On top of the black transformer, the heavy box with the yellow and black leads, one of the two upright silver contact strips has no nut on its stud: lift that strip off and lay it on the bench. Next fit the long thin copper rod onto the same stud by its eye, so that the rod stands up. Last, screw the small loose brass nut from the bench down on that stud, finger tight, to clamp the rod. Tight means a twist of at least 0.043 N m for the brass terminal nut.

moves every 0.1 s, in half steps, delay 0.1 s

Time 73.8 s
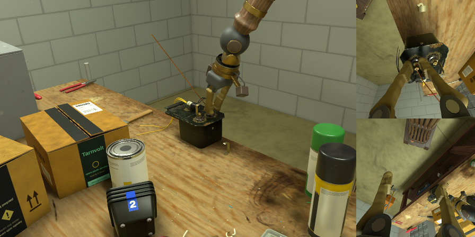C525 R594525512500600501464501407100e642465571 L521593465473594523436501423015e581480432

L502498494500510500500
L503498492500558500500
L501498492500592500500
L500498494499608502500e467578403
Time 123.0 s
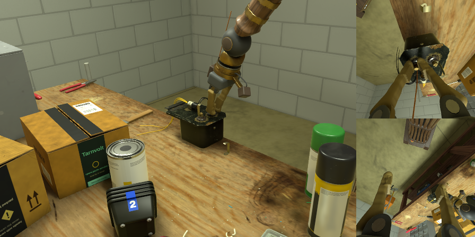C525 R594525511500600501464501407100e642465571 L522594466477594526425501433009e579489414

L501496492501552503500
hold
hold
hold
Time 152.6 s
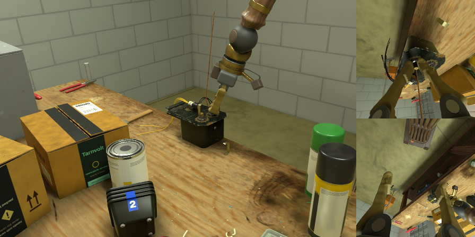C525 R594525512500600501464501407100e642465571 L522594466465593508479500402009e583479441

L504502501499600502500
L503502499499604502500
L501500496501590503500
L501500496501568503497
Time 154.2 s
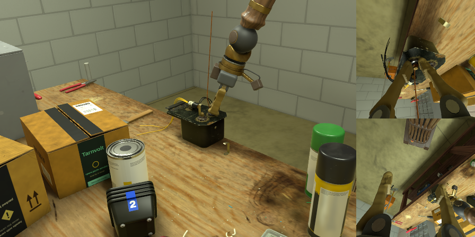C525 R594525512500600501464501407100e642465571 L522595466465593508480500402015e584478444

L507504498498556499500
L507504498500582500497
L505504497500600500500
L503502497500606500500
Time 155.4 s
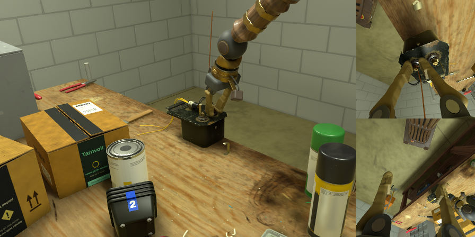C525 R594525511500600501464501407100e642465571 L522595466479593529421501439015e579493409

L503496503499392502500e506460682
L502496501499408502500
L502498501499438502500
L504500499499466502493
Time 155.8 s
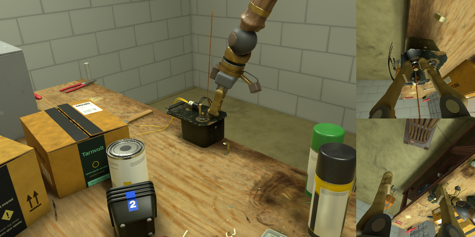C525 R594525512500600501464501407100e642465571 L522595466466593512468500405015e582479438

L506500500499498502500
L506500500500522500500
L508500496500552500500
L508500496500578500500
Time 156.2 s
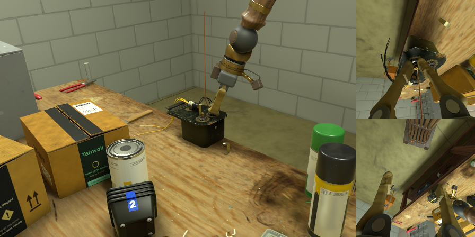C525 R594525512500600501464501407100e642465571 L522595467465593508478500402011e583479443

L506500496499598502497
L502500494499606502500
L502498494499596502500
L500498494499576502500
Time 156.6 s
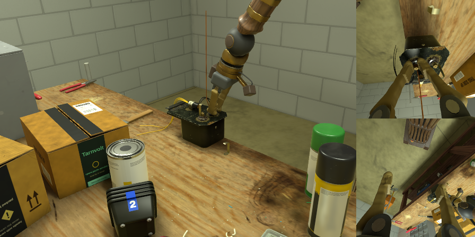C525 R594525511500600501464501407100e642465571 L522595466473594523436500423011e580486418

L500498494501550503500
L500498494501528503500
hold
hold
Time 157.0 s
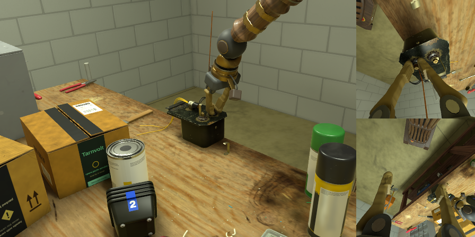C525 R594525512500600501464501407100e642465571 L522595466482593531414501448011e579497405

hold
hold
L501500496497468501505
L503502499497434501500
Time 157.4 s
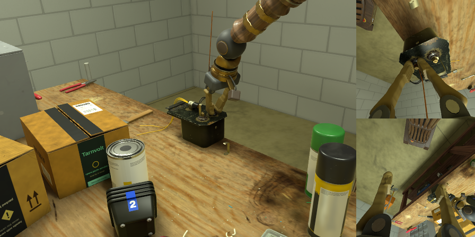C525 R594525512500600501464501407100e642465571 L522595466482593532414501450010e580497405

L506502502497402501500
L508500503497386501500
L504498501499392502500
L502496501499410504500
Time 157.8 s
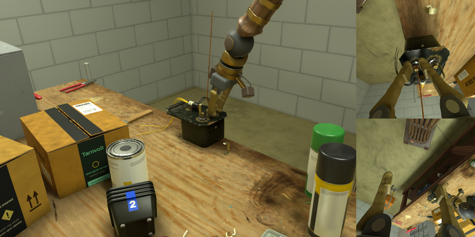C525 R594525512500600501464501407100e642465571 L523595466471594520443501418015e580484423

L502498501499442504500
L502500501499470502493
L505502497500500500500
L507502498500524500500
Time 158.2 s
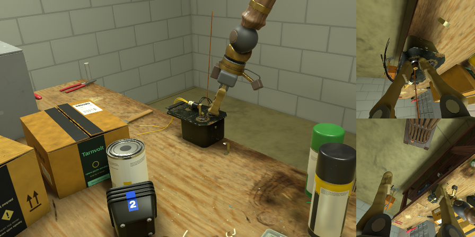C525 R594525512500600501464501407100e642465571 L522595467464593507481500402015e584478445

L508502496498554499500
L508504496498580499496
L503504497498598499500
L501502496500606500500
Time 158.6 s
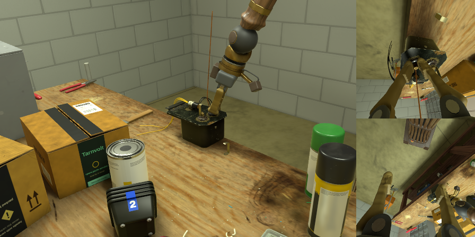C525 R594525512500600501464501407100e642465571 L522594467467593514460499409010e582480434

L499502496502594501500
L500502494501574503500
L500502494501548503500
L500502494499524502505
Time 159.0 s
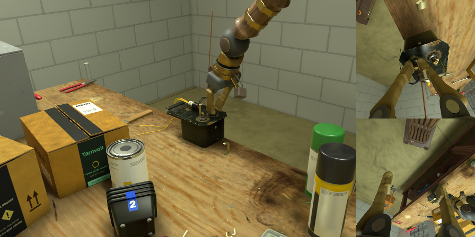C525 R594525512500600501464501407100e642465571 L522594466479593529419501441010e579494408

L502502494499484502500
L505502497497444501500
L506498502497408501500
L507498504497388501500
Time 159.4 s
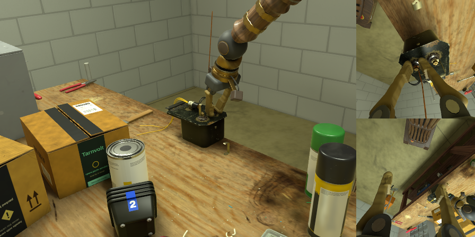C525 R594525511500600501464501407100e642465571 L522595466479593529420501440015e579494408

L503498503499392502500
L502498501499408504500
L502498501499436502500
L504500501499464502494
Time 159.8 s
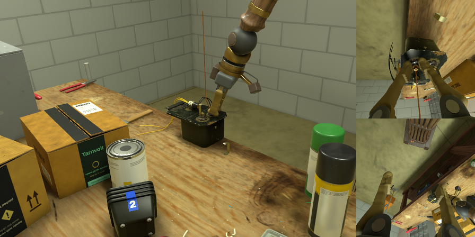C525 R594525512500600501464501407100e642465571 L522595466467593512467500406015e582480437

L506500500500494500500
L507502498500520500500
L508502496498548499497
L508502496498576499500
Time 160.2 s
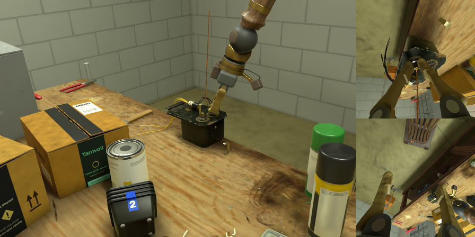C525 R594525512500600501464501407100e642465571 L522595467465593508478500402011e583479443

L506500496497596501497
L504500495499606502500
L502500494501596503500
L503498492501578503500
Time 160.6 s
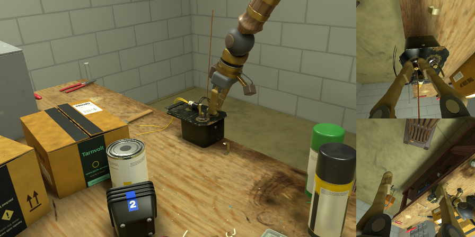C525 R594525511500600501464501407100e642465571 L522595466473594522437500422010e580486420

L503498492501554503500
L502498494499530502505
L502498494499492502500
L504498499499450502500e487488559
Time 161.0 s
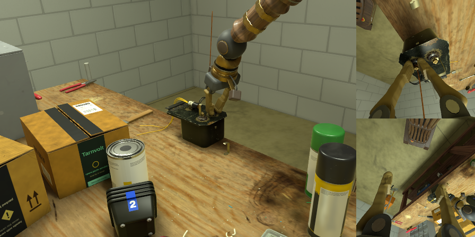C525 R594525512500600501464501407100e642465571 L522595466482593531414500449012e579496405

L508500503499416502500e489448614
L508500507500394500500e496434669
L507500504500392500500e505444698
L501498503499404502500e510474676
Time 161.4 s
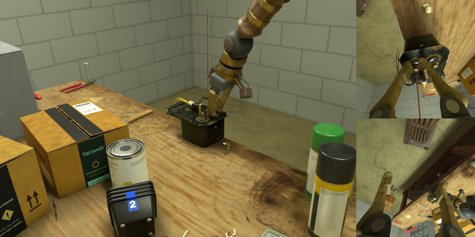C525 R594525511500600501464501407100e642465571 L523595466472593522438500422015e580486419

L502496501499426502500
L503498499499456502500
L505500497500484500493
L506500500500514500500
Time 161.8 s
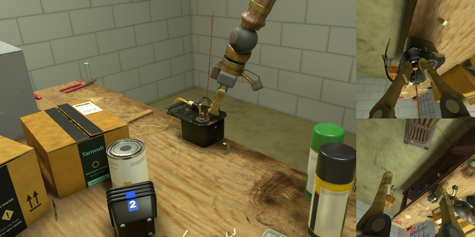C525 R594525512500600501464501407100e642465571 L522595466465593508480500402015e584479444

L507502498498540499500
L508502496498568499500
L506502496498590499500
L504500495499604502497
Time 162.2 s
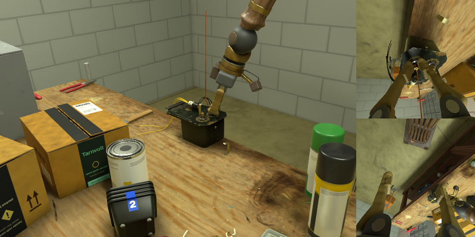C525 R594525512500600501464501407100e642465571 L522595467467594513465500406011e582480437

L502498494499602502500
L502498494501586503500
L502498494501562503500
L502498494501536503500
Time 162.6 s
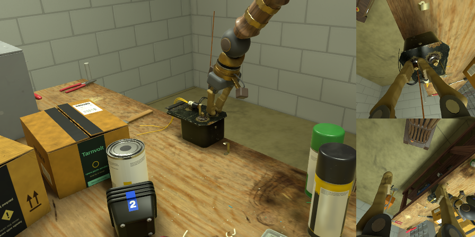C525 R594525511500600501464501407100e642465571 L522595466478594527422500438010e579492410

hold
hold
hold
hold
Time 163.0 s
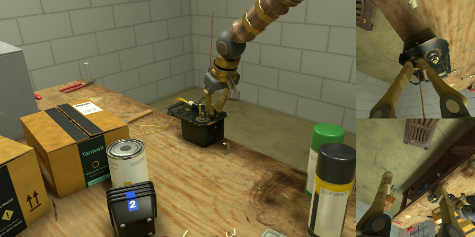C525 R594525512500600501464501407100e642465571 L522595466482593531413500450010e579497405

L503498497499468502505
L505500497497432501500
L508502501497400501500
L509500505498386499500
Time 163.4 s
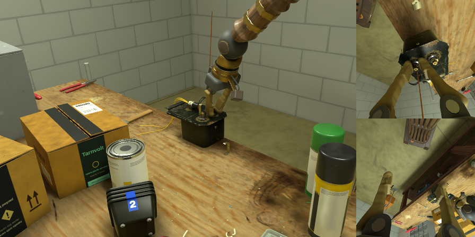C525 R594525511500600501464501407100e642465571 L522595466478593528421500438015e579493409

L505498504499394502500e508462678
L501496503499412502500
L502498501501442504500
L504500499499470502493
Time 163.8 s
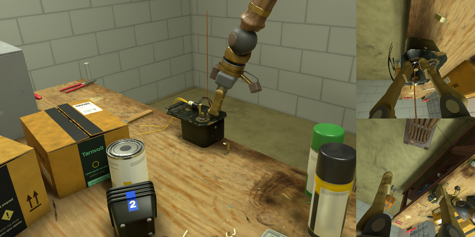C525 R594525512500600501464501407100e642465571 L522595466466594511469500405015e582479438

L506502500499500502500
L506502500500524500500
L508502496500554500500
L508502496498580499500
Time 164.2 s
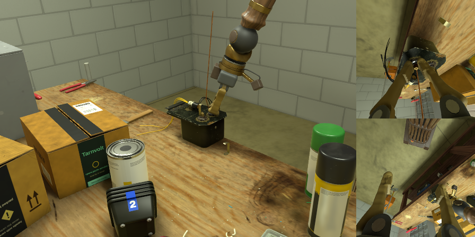C525 R594525512500600501464501407100e642465571 L522595467465593508477500403011e583479443

L506500496498598499497
L504500495500606500500
L502500494501594503500
L500498494501576503500
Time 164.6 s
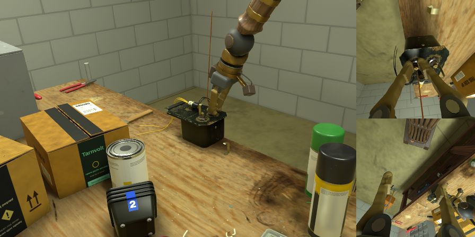C525 R594525511500600501464501407100e642465571 L522595466473594522435500424011e580487418

L502498494501548503500
L502498494499524502504
L503498497499482502500
L504498499499442502500
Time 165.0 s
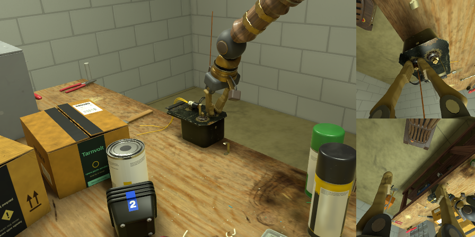C525 R594525512500600501464501407100e642465571 L522595466482593531414500448010e579497405

L507500504499410502500
L507500504500392500500
L505500504499394502500
L502498501499406502500
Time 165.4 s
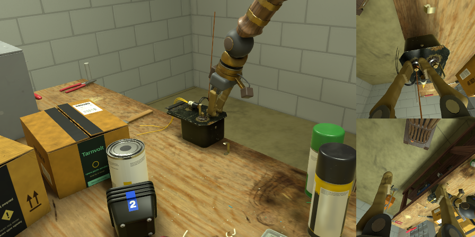C525 R594525511500600501464501407100e642465571 L522595466473593524434500425014e580485421

L501498503499432502500
hold
L504500499500492500494
L506502500500518500500
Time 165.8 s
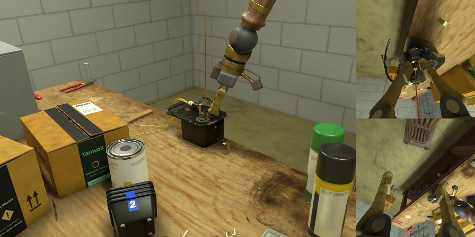C525 R594525512500600501464501407100e642465571 L522595466465593507480500402014e583479444

L507502498498546499500
L508502496498572499500
L506502496500594500500
L504500495499604502497
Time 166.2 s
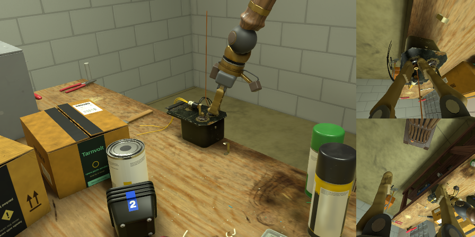C525 R594525512500600501464501407100e642465571 L522595467467594513463500407011e582480435

L502500494501598503500
L502498494501582503500
L502498494501556503500
hold
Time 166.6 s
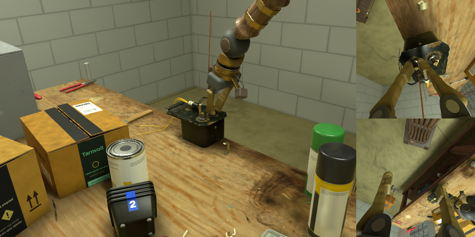C525 R594525512500600501464501407100e642465571 L522595466479594528421501439010e579493409

L504500495499496502504
L505500497499456502500
L506502500497418501500
L509500505497394501500
